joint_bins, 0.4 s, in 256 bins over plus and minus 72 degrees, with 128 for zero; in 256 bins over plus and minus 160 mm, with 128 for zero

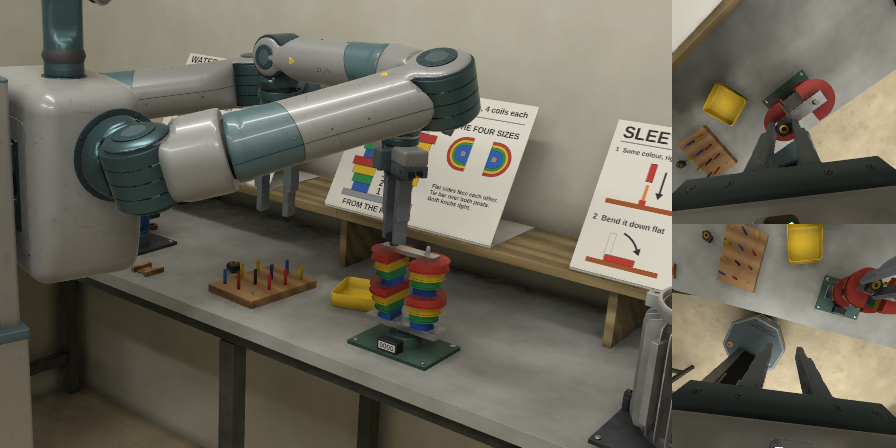R joints 108 32 -85 136 -69 89 -97, 382 -108 263, 0 0 -100, 36 -93 0, 43. L joints 97 -11 -87 68 96 -94 -115, 575 -203 208, 0 0 -100, -25 -97 0, 30. Torso joints 678. Base. Camera -483 -1404 707, 58 76 -29, 80 -60 5

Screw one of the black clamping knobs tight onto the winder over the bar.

128 128 128 128 128 128 128 86 127 128 130 128 126 126 63 0 128 128 128 128
